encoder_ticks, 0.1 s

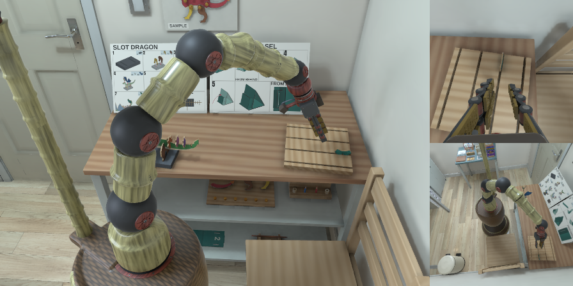R joints 13 15 33 76 -27 39 60, 708 -236 858, 26 -36 -90, -81 -59 0, 28. Torso joints 37. Base. Camera -315 -550 1691, 60 47 -65, 59 -81 -4
2195,2216,2418,2918,1738,2491,2726,28,37,0,0,2048

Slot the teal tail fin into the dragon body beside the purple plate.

2206,2277,2407,2851,1706,2520,2796,28,37,0,0,2048
